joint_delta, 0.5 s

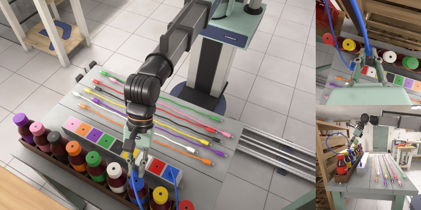R joints -5 96 155 132 9 -62 -16, 915 110 1032, 55 19 -81, 33 -95 0, 15. Torso joints 649. Base. Camera 1108 287 1666, -52 -29 -80, -48 88 -1

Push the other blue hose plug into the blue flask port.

R501470501501504525494485 B500500500
